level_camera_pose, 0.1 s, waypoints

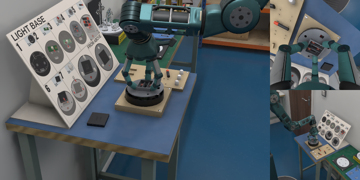R 29 536 947, 6 100 -1, -29 0 -96, 49, tips 0 -32 152, 29 16 152, -28 16 152. Base. Camera 1424, 0 51 86, 100 0 0
R507634487506600499471500404049t500500500i500500500m500500500 B500500500

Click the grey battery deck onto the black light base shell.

R507635487506600498472500404034t500511497i482493494m518492494
